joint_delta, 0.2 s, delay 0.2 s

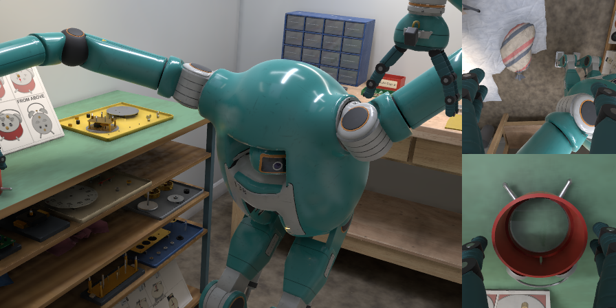R joints 131 84 -106 67 111 -85 0, 588 -472 50, 0 0 -100, 99 11 0, 126, tips 0 -75 146, 12 74 147, -12 74 147. L joints 78 145 -8 107 -31 115 -63, 249 363 327, 0 0 -100, 0 -100 0, 126, tips 0 75 145, 12 -74 147, -12 -74 147. Torso joints 329. Base. Camera 1207 617 559, -78 -51 -36, -56 82 6

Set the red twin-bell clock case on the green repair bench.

R493500501504500508501497t500508500i500492500m500492500 B500500500
